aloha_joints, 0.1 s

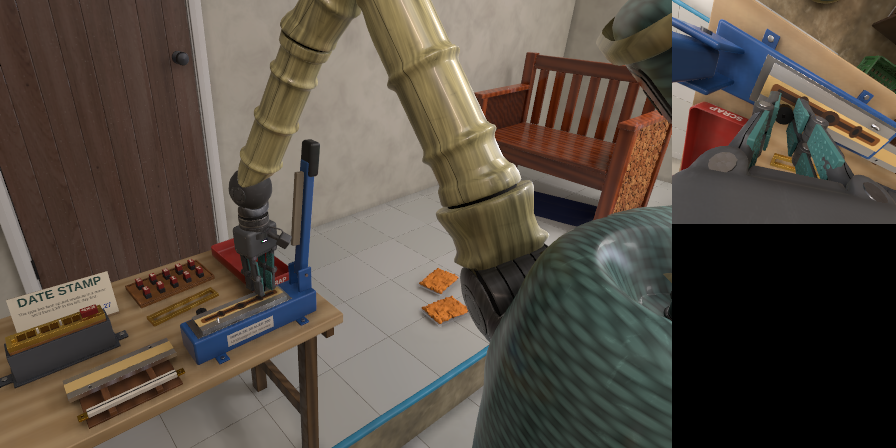R joints 161 24 -43 123 -11 -27 13, 428 -625 98, -1 -1 -100, 78 63 -2, 20. Torso joints 584. Base. Camera 415 259 695, -16 -87 -46, -98 18 0
[2.816, 0.422, -0.746, 2.154, -0.183, -0.474, 0.223, 0.18, 0.584, 0.000, 0.000, 0.000]

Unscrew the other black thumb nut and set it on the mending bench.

[2.810, 0.421, -0.747, 2.153, -0.171, -0.474, 0.237, 0.29, 0.584, 0.000, 0.000, 0.000]
